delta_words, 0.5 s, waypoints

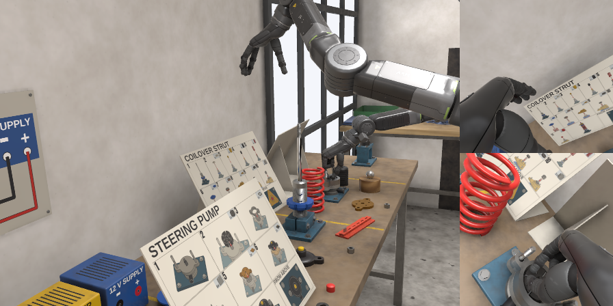R 359 482 1588, -9 100 0, -99 -9 8, 0, tips 16 38 123, 17 57 125, 6 45 63, -10 43 56, -22 41 51. L 103 65 1317, 0 100 0, 88 0 -47, 96, tips 15 12 123, 21 -106 124, 4 -106 125, -13 -107 122, -28 -104 102. Base. Camera 567, -1 23 97, 100 5 0

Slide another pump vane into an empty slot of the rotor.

R up 9 away 1 tipaway 0 open 11t499489501i499505500m500499508r500498508l501498507 L right 0 tipaway 0 B500500500
